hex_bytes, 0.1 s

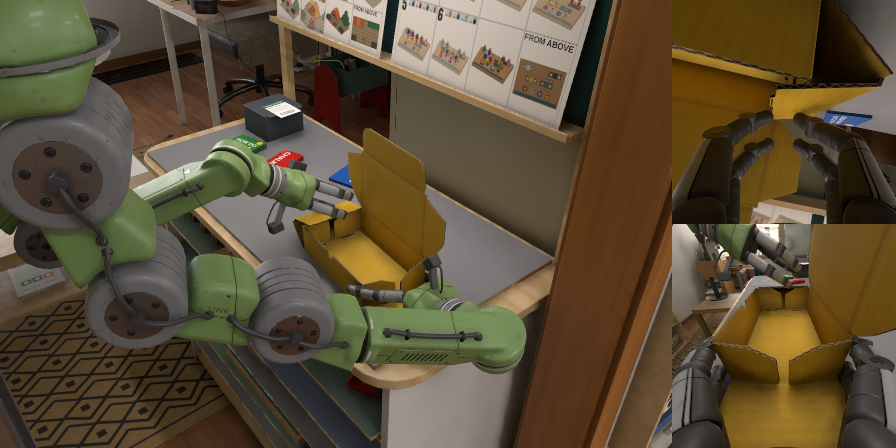R 83 674 804, -49 27 83, 86 0 51, 126, tips 19 -77 145, 18 75 146, -18 74 147, -18 -78 144. L -10 622 992, 71 55 44, -61 17 78, 21, tips 17 17 146, 18 -20 147, -18 -19 147, -18 19 147. Base. Camera 718, -1 56 83, 100 2 0

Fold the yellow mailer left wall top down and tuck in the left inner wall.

8008008008008008000B38008008008008008008007ED804800800800800800800800800800D1380E800802800800800800800800800800800800800800
